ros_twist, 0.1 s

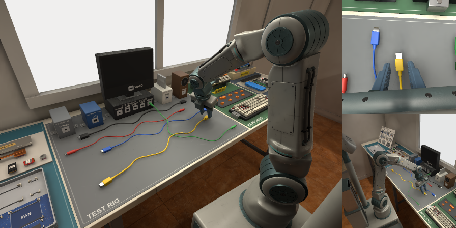R 471 -64 36, 12 -40 -91, -96 -27 -1, 32. Camera -73 477 505, 71 -45 -54, -51 -86 4

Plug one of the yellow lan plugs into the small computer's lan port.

twist: {linear: {x: -0.010, y: -0.005, z: -0.020}, angular: {x: 0.00, y: 0.00, z: 0.00}}
gripper: {position: 0.032}
